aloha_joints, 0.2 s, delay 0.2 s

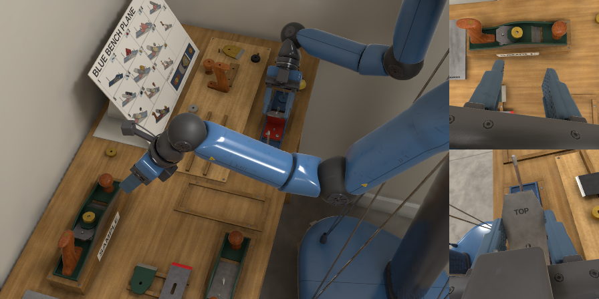R joints 32 -8 91 54 -102 -106, 374 -189 89, 19 82 -54, 98 -22 0, 50. L joints -5 25 90 0 -80 159, 695 161 254, 57 -5 -82, -38 -90 -21, 50. Torso joints 845. Base. Camera 455 839 1269, 4 -60 -80, -100 -6 0
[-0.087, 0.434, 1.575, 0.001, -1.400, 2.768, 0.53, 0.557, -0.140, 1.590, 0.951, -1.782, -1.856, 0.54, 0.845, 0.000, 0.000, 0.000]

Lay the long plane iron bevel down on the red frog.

[-0.087, 0.434, 1.575, 0.001, -1.400, 2.768, 0.53, 0.555, -0.142, 1.589, 0.951, -1.778, -1.858, 0.65, 0.845, 0.000, 0.000, 0.000]
